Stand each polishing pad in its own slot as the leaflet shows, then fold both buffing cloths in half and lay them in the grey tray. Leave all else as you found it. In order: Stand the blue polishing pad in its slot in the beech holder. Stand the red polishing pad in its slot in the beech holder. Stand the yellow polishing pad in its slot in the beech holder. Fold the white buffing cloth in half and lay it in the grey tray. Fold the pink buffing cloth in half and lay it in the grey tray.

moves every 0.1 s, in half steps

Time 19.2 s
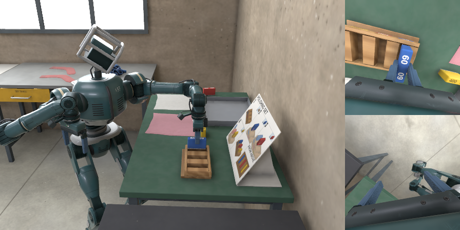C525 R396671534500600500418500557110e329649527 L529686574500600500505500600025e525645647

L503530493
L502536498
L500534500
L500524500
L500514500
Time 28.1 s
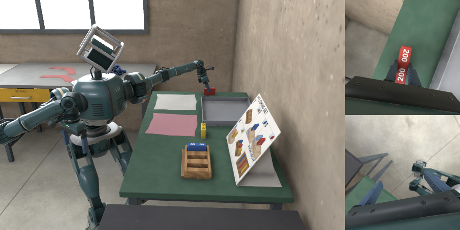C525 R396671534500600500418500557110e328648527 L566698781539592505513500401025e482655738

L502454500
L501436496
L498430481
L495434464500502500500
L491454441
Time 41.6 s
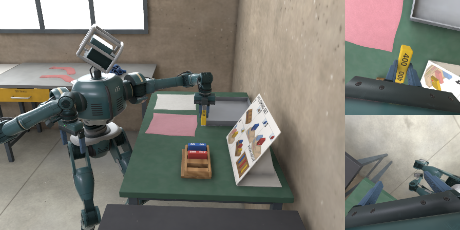C525 R393671534500600500419500559110e326648528 L541677625500600499600500490025e522647693

B490484450
B487480438
B485479432
B485478431
B487480438
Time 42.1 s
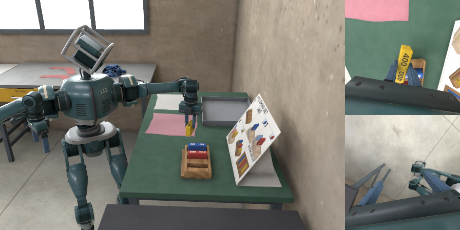C525 R353671538500600500435500576110e290648547 L519676591500600500594500467025e518647665

B490484449
B492489463
B496495481
hold
hold
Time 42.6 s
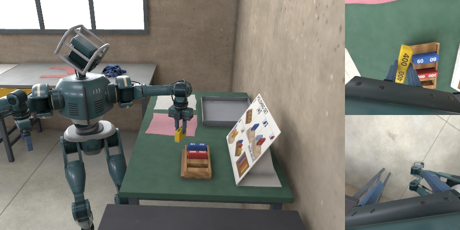C525 R339671542500600500443500582110e274648559 L509676580500600500591500458025e514647651

hold
hold
hold
hold
L503500491500506500500
L507500481500516500500
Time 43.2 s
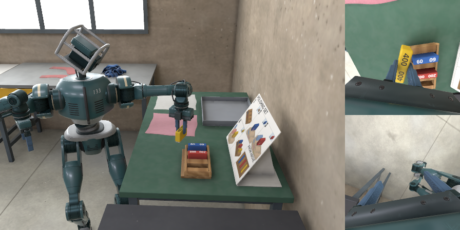C525 R340671542500600500442500582110e274648559 L510676580500600500590500457025e514647650

L514500463500530500500
L522500450500540500500
L528500435500552500500
L531500426500560500500
L532502420500564500500
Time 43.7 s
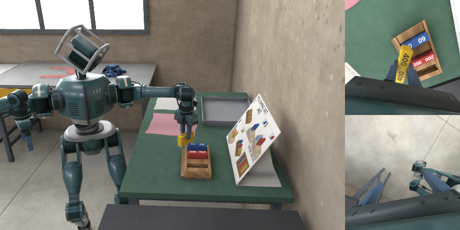C525 R340671542500600500442500582110e274648559 L516676566499600500567501426025e513647636

L532502420500564498500
L534500420498564498500
L534500422498562498500
L531502428498558498500
L526508435498552498500
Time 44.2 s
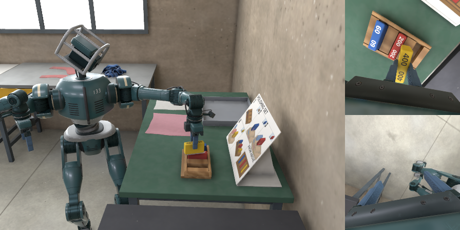C525 R340671542500600500442500582110e274648559 L523677548499600501523501403025e506644615

L522516450498542498500
L515522467500528498500
L509526482500514500500
L503528493
L502522500
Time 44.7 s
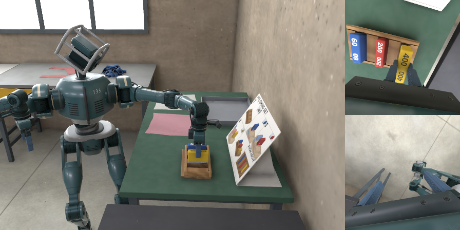C525 R340671542500600500442500582110e274648559 L527682538500600500495500400025e501644606

L500514500
L500506500
hold
hold
L498504500
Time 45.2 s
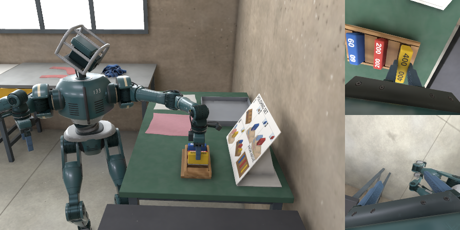C525 R340671542500600500442500582110e274648559 L528684538500600500495500400025e501645606

L498510502
L498522502
L498532500
L500538500
L500534500
